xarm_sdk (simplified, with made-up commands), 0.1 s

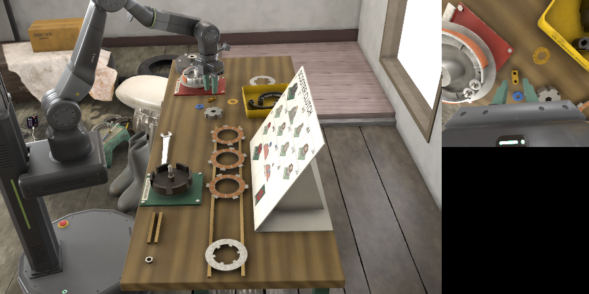R 614 43 53, 0 0 -100, 47 -88 0, 32. Base. Camera 230 -1572 929, 20 80 -57, 96 -28 -4
arm.set_servo_cartesian([614.0, 42.7, 53.0, 180.0, -0.3, 28.1])
arm.set_gripper_position(246)
base.move(0.0, 0.0, 0.0)

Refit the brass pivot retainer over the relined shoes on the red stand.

arm.set_servo_cartesian([613.3, 42.9, 43.4, 180.0, -0.3, 28.1])
arm.set_gripper_position(223)
base.move(0.0, -0.1, 0.0)
